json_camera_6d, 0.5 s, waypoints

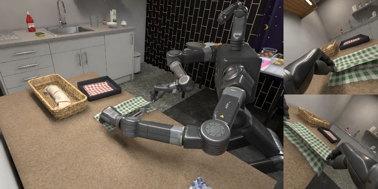R 68 29 1073, -41 72 56, -79 -59 18, 0, tips 15 40 125, 23 52 126, 4 51 126, -12 47 122, -28 49 109. L -163 118 905, -34 39 86, 66 75 -8, 0, tips 13 -40 125, 21 -51 126, 4 -49 126, -12 -47 121, -28 -49 109. Base. Camera 603, 4 -87 -50
{"right": {"position": [0.068, 0.029, 1.073], "rotation": [-0.458, 0.363, -0.812, -0.788, -0.588, 0.181], "gripper": 0.000, "thumb": [0.015, 0.040, 0.125], "index": [0.023, 0.052, 0.126], "middle": [0.004, 0.051, 0.126], "ring": [-0.012, 0.047, 0.122], "little": [-0.028, 0.049, 0.109]}, "left": {"position": [-0.163, 0.118, 0.905], "rotation": [0.669, -0.542, 0.509, 0.662, 0.745, -0.077], "gripper": 0.000, "thumb": [0.013, -0.040, 0.125], "index": [0.021, -0.051, 0.126], "middle": [0.004, -0.049, 0.126], "ring": [-0.012, -0.047, 0.121], "little": [-0.028, -0.049, 0.109]}, "base": [0.000, 0.000, 0.000]}

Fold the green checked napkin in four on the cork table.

{"right": {"position": [0.081, 0.048, 1.068], "rotation": [-0.396, 0.380, -0.836, -0.836, -0.526, 0.157], "gripper": 0.000, "thumb": [0.017, 0.059, 0.119], "index": [0.021, 0.041, 0.122], "middle": [0.004, 0.046, 0.124], "ring": [-0.012, 0.047, 0.122], "little": [-0.028, 0.050, 0.109]}, "left": {"position": [-0.150, 0.135, 0.901], "rotation": [0.676, -0.518, 0.525, 0.641, 0.764, -0.072], "gripper": 0.000, "thumb": [0.017, -0.061, 0.117], "index": [0.020, -0.039, 0.121], "middle": [0.005, -0.044, 0.123], "ring": [-0.012, -0.047, 0.121], "little": [-0.028, -0.049, 0.109]}, "base": [0.000, 0.000, -0.001]}
